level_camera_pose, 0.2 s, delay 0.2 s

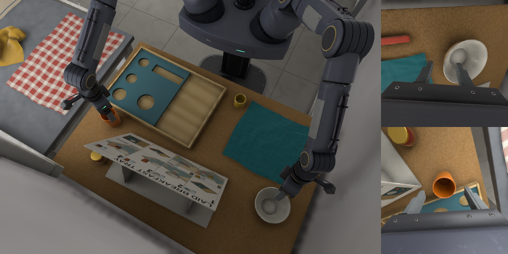R -340 896 428, 0 100 0, -66 0 75, 87. L 282 950 141, -18 96 -22, -60 -29 -75, 50. Base. Camera 1792, -3 93 37, 100 3 0
R415724357500600500434500575087 L570737285482596478440471425050 B500500500

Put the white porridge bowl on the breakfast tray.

L570741284482596477440471425050
